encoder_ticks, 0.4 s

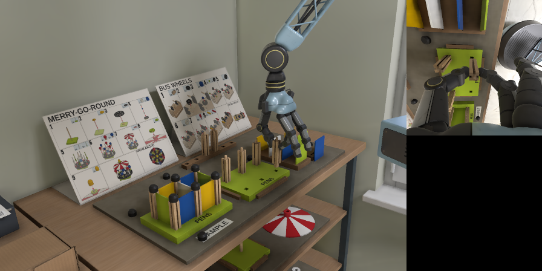R joints 12 49 38 113 -49 39 -144, 623 176 134, -4 -3 -100, -93 -38 5, 12, tips 0 -20 174, 30 94 177, 0 15 177, -30 95 177. Torso joints 618. Camera -377 848 627, 86 -36 -36, -40 -91 -5
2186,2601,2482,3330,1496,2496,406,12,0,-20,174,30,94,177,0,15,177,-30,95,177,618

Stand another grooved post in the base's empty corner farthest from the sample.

2184,2603,2480,3330,1493,2494,409,0,0,12,158,30,95,176,0,-31,146,-30,95,176,618
